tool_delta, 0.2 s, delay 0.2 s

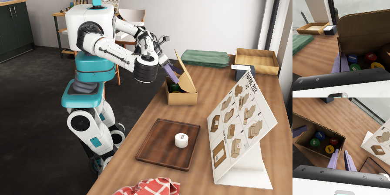R 139 536 1209, 56 83 7, 27 -11 -96, 24. L 187 577 1428, 87 49 3, 5 -2 -100, 2. Base. Camera 685, -1 47 88, 100 1 0

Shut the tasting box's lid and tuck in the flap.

R525522462514482447511 L499499502500499500498 B500500500
